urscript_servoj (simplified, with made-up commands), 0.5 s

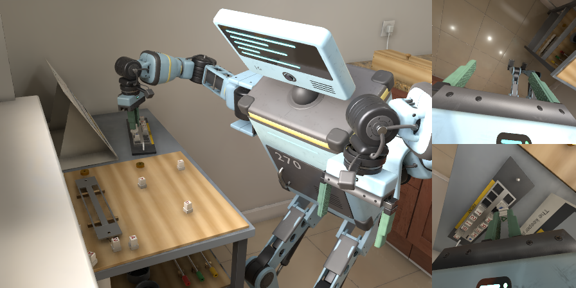R joints 117 109 -73 108 -83 101 61, 297 -605 84, -5 2 -100, 88 47 -3, 15. L joints 16 127 39 113 128 -90 41, 421 323 229, 0 0 -100, 0 -100 0, 110. Torso joints 289. Base. Camera 1056 626 697, -62 -65 -43, -74 68 3
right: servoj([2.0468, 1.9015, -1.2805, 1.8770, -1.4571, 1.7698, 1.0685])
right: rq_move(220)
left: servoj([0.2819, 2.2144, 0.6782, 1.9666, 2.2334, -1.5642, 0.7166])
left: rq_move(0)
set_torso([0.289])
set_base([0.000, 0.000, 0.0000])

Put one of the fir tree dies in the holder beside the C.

right: servoj([2.0292, 2.0175, -1.3009, 1.6202, -1.4639, 1.7241, 1.3277])
right: rq_move(255)
left: servoj([0.2828, 2.2154, 0.6790, 1.9651, 2.2343, -1.5660, 0.7162])
set_torso([0.288])
set_base([0.000, 0.000, -0.0002])
